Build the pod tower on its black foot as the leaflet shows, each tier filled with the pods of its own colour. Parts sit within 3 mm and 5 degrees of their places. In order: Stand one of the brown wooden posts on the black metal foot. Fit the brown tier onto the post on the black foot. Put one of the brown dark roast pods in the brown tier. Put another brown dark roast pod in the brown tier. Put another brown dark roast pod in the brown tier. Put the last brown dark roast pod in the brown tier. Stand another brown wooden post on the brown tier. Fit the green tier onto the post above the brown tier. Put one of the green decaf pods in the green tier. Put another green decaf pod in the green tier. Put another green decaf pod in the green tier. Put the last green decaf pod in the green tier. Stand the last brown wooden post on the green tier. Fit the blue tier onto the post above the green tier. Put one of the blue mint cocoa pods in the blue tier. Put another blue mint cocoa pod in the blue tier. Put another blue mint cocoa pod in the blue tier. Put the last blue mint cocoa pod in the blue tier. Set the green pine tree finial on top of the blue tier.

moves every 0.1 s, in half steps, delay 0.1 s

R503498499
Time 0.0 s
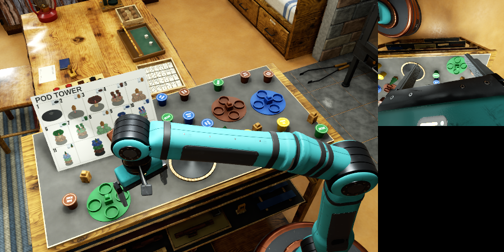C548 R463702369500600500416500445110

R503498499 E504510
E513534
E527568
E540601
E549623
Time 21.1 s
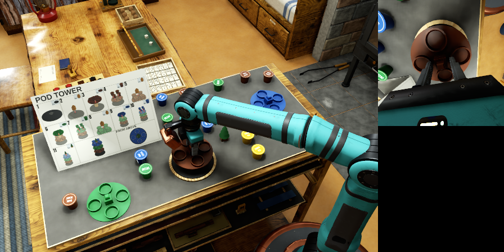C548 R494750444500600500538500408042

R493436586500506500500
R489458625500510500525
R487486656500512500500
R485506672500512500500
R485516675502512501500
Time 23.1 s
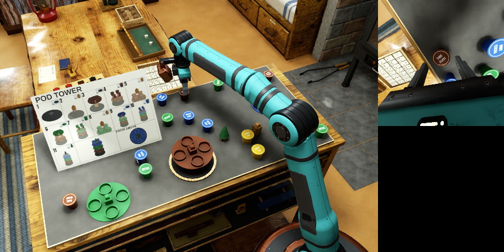C548 R485754532500600500518500402067

R502516498
R502534498
R502546498
R502546500
R502536498
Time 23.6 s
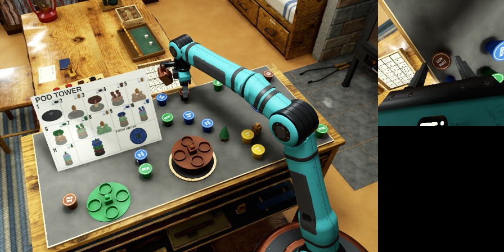C548 R485759532500600500518500402067

R502526498
hold
hold
hold
R502498500500500500481
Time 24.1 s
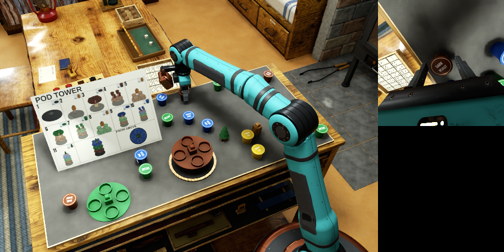C548 R486764532500600500518500402067

hold
hold
hold
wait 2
R502480498
R501458494500502500500
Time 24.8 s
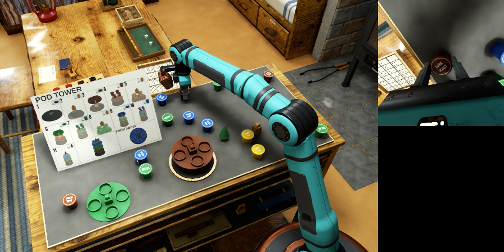C548 R486764532500600500518500402050

R504430466500506500500
R506414432500514500500
R509414390500520500500
R511424360500526500500
R511440342500530500500
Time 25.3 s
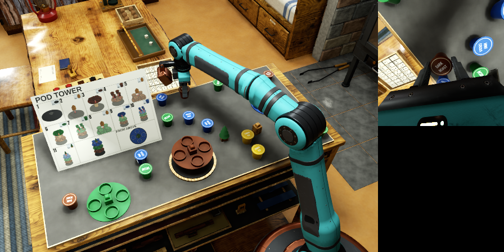C548 R486750521500600500510500400050

R512452332500534500500
R511458328498534500500
R512462326498534500500
R512464325498534500500
R512468328500534500500
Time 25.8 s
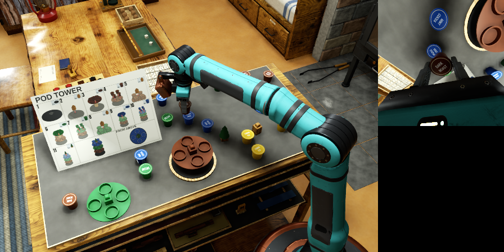C548 R488741487500600500487500401050

R511478338500532502500
R511492357500528502500
R508508395498520500500
R507518433498512501500
R504518467498506501500
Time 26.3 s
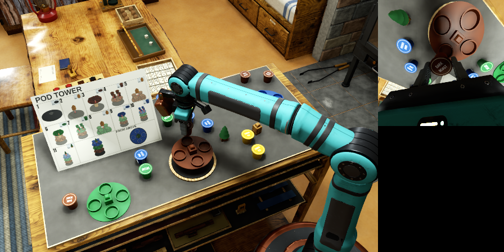C548 R490740457500600501467501406050

hold
R502502495
hold
hold
R502510499
R502522499
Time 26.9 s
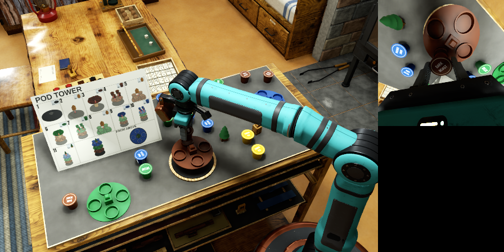C548 R490741455500600500466500406050

R502530499
R501530497
R501522497
R502514499
hold
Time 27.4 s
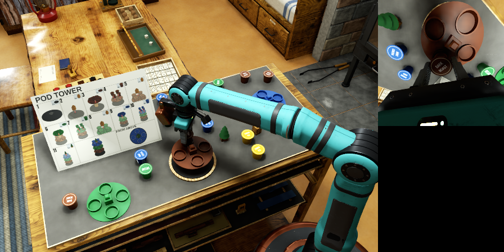C548 R489747455500600500466500406050

R504502499500500500515
hold
R504498499
hold
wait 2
R502480499
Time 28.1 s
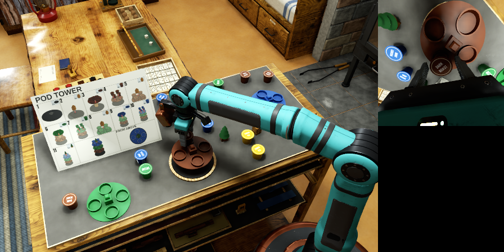C548 R490748455500600500466500406065

R499460498
R485444488
R464442477500498500500
R424458455500494500500
R390478435500492500503
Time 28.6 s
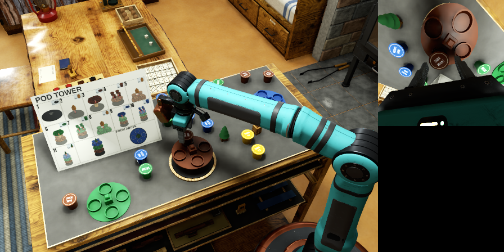C548 R487741454500600500466500406065

R364496420500490500500
R353506414500490500500
R350512411500490500500
R350514412499490502500
R350514412499490502500
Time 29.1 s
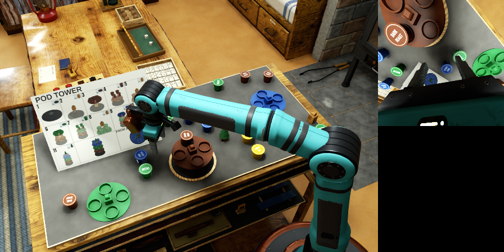C548 R461740439501600501472501404068

R349514410499488502500
R347514411500488500500
R347516411500488500500
R348516413498490500500
R350516412498490502500
